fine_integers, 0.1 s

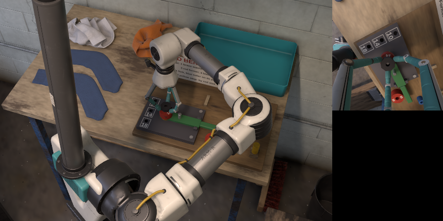R 444 151 100, 0 0 -100, 89 -45 0, 33, tips 0 -23 198, 20 12 199, -19 13 199. Camera -170 -567 1330, 39 46 -80, 75 -66 -1
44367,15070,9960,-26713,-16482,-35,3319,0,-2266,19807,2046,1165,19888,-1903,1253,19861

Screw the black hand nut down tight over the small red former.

44339,15030,9899,-29969,-9262,100,1827,0,-228,19189,-1194,-497,18505,1235,-471,18498
